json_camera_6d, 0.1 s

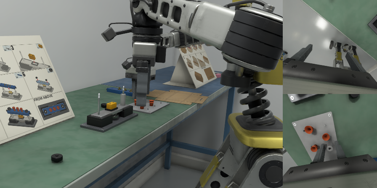R -8 10 1302, -5 97 22, -88 -15 44, 32. L 5 1 748, -5 97 22, 8 -21 97, 110. Base. Camera 331, 5 -97 -22
{"right": {"position": [-0.008, 0.010, 1.302], "rotation": [-0.465, 0.171, -0.869, -0.884, -0.146, 0.444], "gripper": 0.032}, "left": {"position": [0.005, 0.001, 0.748], "rotation": [-0.995, -0.068, 0.067, 0.080, -0.214, 0.973], "gripper": 0.110}, "base": [0.000, 0.000, 0.000]}

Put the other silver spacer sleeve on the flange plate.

{"right": {"position": [-0.008, 0.010, 1.302], "rotation": [-0.465, 0.170, -0.869, -0.884, -0.146, 0.444], "gripper": 0.000}, "left": {"position": [0.005, 0.001, 0.748], "rotation": [-0.995, -0.068, 0.067, 0.080, -0.214, 0.974], "gripper": 0.110}, "base": [0.000, 0.000, 0.000]}
